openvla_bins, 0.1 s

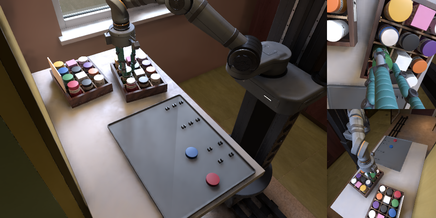R -164 -178 1107, -1 70 72, 11 -71 69, 44. Camera 779, 2 -70 -72

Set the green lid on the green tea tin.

128 129 130 128 128 128 76
